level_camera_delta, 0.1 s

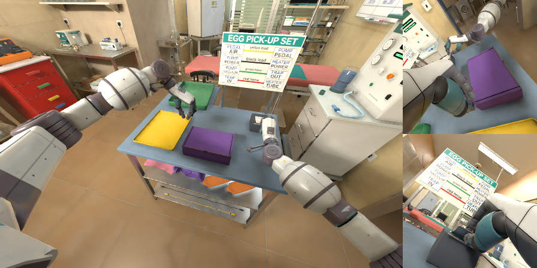R 368 535 642, 22 50 84, 13 -86 49, 0, tips 22 48 152, 29 64 154, 5 64 154. L -85 461 621, -2 100 -1, -99 -2 11, 4, tips 21 -46 154, 30 -70 155, 6 -71 154. Base. Head 16 44. Camera 635, 0 70 72, 100 0 0

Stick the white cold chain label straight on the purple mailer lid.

R498469491500500500501t500507498i500494498m500497498 L500500499500500500499t500501500i500500500m500500500 B500500500
